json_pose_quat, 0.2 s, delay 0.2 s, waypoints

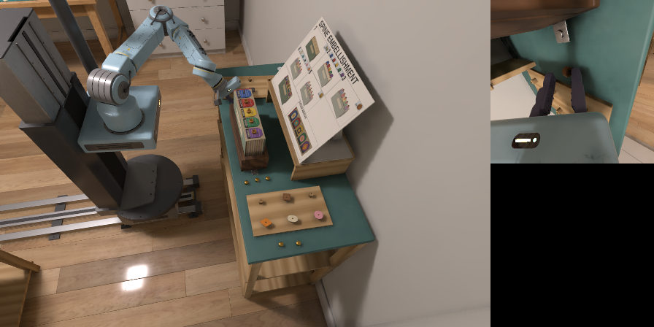R 528 54 819, 61 -20 -76, -79 -7 -61, 26. Base. Camera 459 -832 1670, 8 55 -83, 99 -9 4
{"arm": {"position": [0.528, 0.054, 0.819], "rotation": [0.155, -0.665, 0.663, -0.307], "gripper": 0.026}, "base": [0.000, 0.000, 0.000]}

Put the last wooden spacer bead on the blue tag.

{"arm": {"position": [0.511, 0.051, 0.837], "rotation": [0.155, -0.675, 0.652, -0.309]}}
